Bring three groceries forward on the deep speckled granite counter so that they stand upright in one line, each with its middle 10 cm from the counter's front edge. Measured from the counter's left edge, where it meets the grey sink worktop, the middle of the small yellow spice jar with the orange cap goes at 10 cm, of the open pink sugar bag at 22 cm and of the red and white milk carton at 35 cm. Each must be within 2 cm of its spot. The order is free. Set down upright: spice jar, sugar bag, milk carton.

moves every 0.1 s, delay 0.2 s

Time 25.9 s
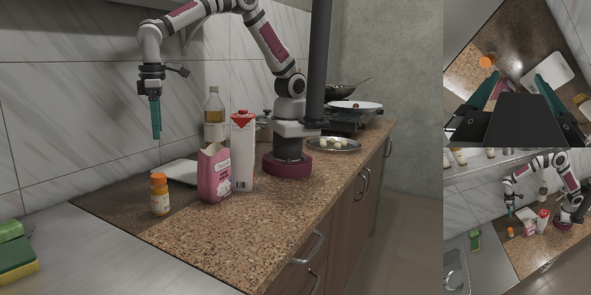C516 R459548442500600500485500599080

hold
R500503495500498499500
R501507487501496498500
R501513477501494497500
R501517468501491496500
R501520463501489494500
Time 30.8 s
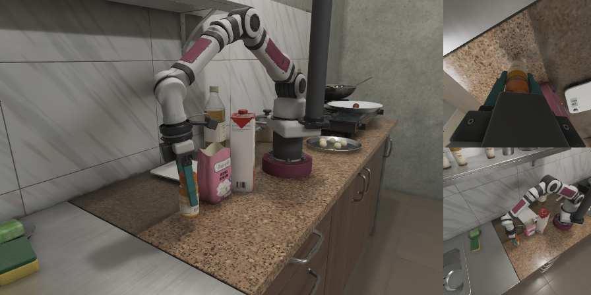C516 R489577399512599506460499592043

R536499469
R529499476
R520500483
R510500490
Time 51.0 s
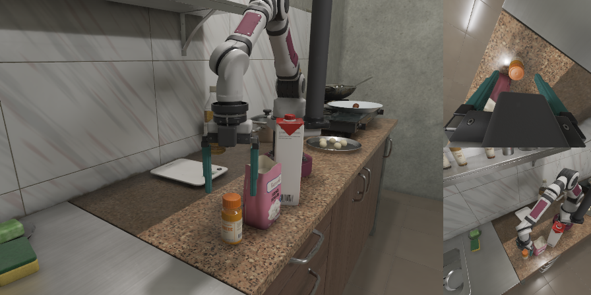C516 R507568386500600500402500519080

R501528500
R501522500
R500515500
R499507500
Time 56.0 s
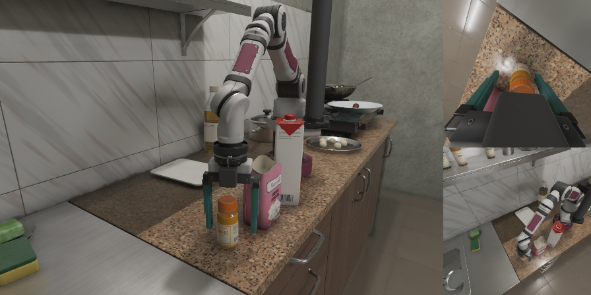C516 R506583383500600500402500519080

R499500500
R499500500500500500460
R500500500500500500460
R500500500500500500460
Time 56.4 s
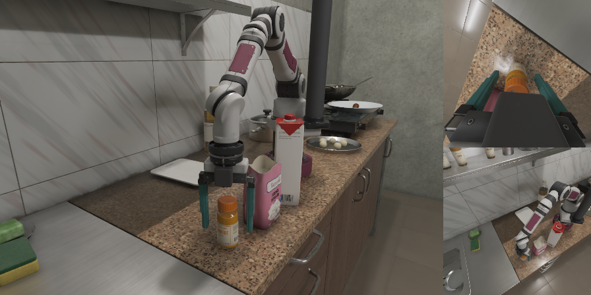C516 R505584383500600500402500519080

R500500500500500500460
R500500500500500500460
R500500500500500500460
R500500500500500500490
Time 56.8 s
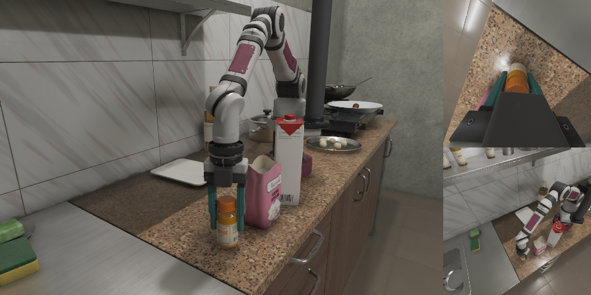C516 R505584383500600500402500519043

R500500500500500500490
R500500500500500500490
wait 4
R501496500
R503493499
R509494498
R514497498
R513500498
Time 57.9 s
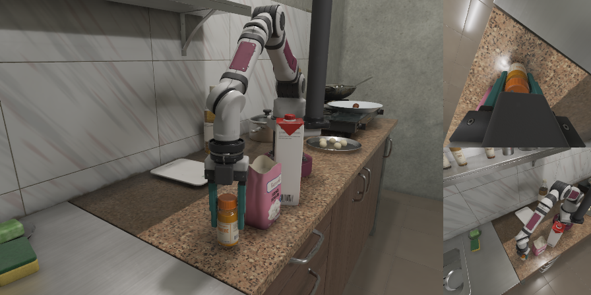C516 R506582383500600500402500519043

R509503498
R505505499
R501504500
R500502500
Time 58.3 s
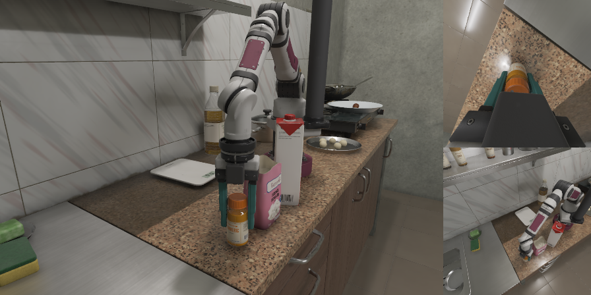C516 R511583382500600500402500519043

R500501500500500500537
hold
hold
hold
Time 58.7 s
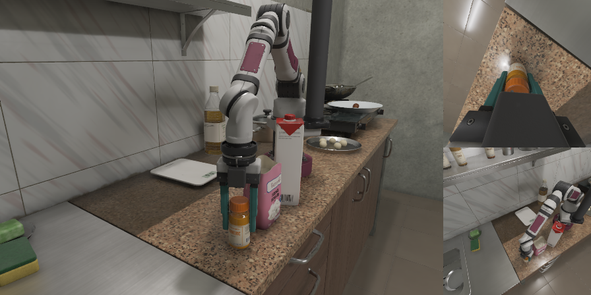C516 R511584382500600500402500519045

hold
hold
hold
hold
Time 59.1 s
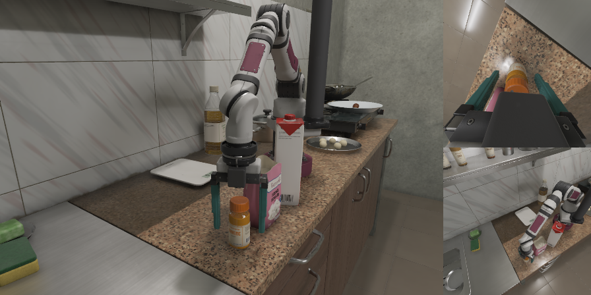C516 R511584382500600500402500519080

R500490500
R500477500
R500465500
R499457500
R497453502500500500500
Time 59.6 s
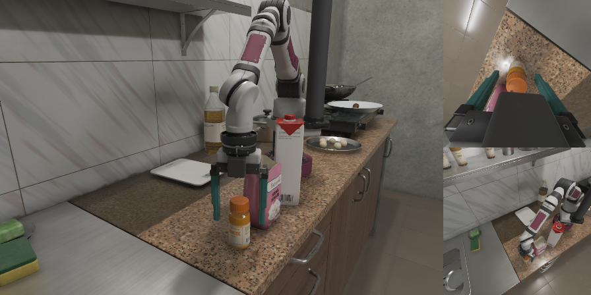C516 R511574382500600500402500518080

R493454505
R482464514
R470475523
R463484528
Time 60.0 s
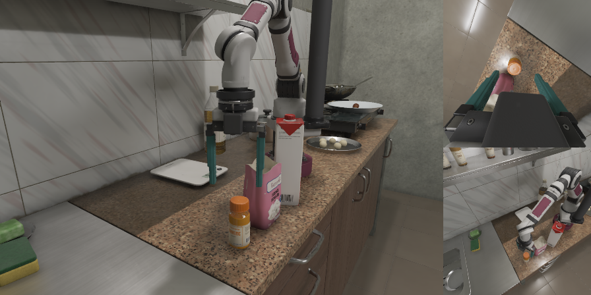C516 R507556385500600499402500518080

R463489528
R469492524
R476494518
R486497510
